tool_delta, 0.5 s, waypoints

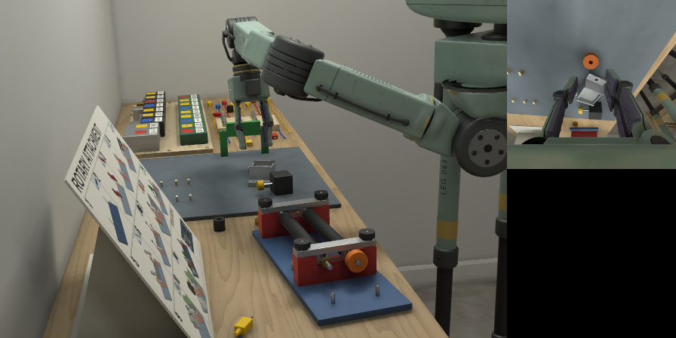R -17 396 1554, 7 97 -23, 96 0 26, 46. Base. Camera 483, -1 29 96, 100 5 0

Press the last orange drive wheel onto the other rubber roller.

R517499521501498500500 B500500500
